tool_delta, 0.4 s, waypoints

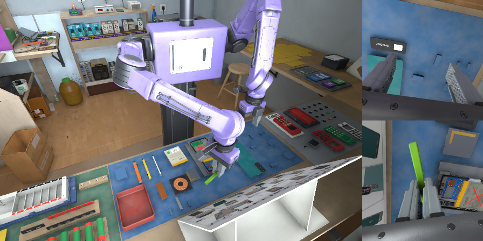R 128 559 423, 0 100 0, -69 0 72, 10. L 280 545 648, -1 100 0, 92 1 40, 82. Base. Camera 618, 0 62 78, 100 0 0

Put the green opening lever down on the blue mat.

R523474512500500537491 L500500500 B500500500
